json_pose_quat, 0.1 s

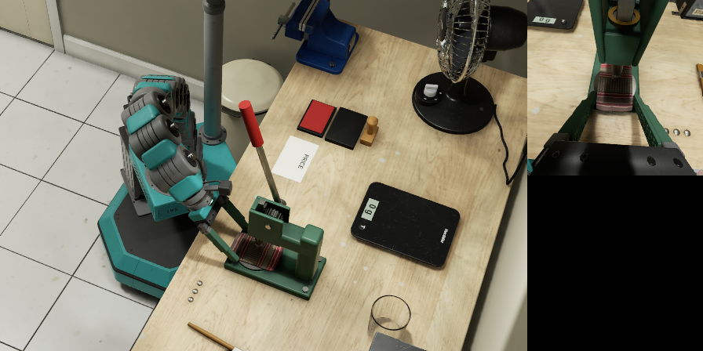R 628 -39 921, 47 47 -74, 71 -71 0, 68. Camera 1593 -474 2512, -55 27 -79, 38 92 5
{"arm": {"position": [0.628, -0.039, 0.921], "rotation": [0.139, -0.863, -0.357, -0.330], "gripper": 0.068}}

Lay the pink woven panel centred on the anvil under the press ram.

{"arm": {"position": [0.628, -0.039, 0.920], "rotation": [0.138, -0.863, -0.357, -0.329], "gripper": 0.080}}
